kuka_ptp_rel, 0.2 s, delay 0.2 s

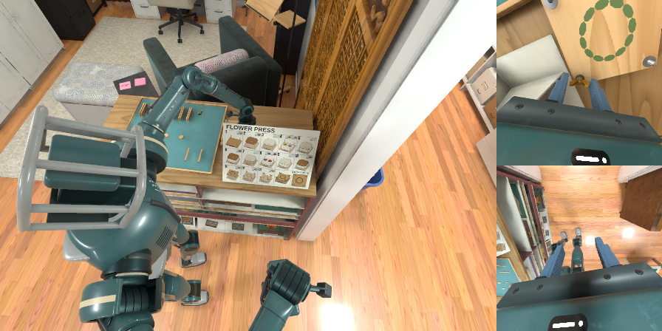R joints 132 51 -112 103 -62 96 49, 421 -245 1243, 0 0 -100, -1 -100 0, 58. L joints -61 129 9 78 138 -45 -57, 441 492 932, -2 -7 -100, 73 68 -6, 40. Torso joints 496. Base. Camera 330 -289 1952, 9 51 -85, 99 -15 1

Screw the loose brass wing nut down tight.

R: PTP_REL {A1 -0.03, A2 0.08, A3 -0.03, A4 -0.06, A5 -0.04, A6 0.00, A7 -0.13}
L: PTP_REL {A1 0.68, A2 0.45, A3 -1.04, A4 0.68, A5 0.57, A6 0.91, A7 22.72}
L: GRIP(32.9)
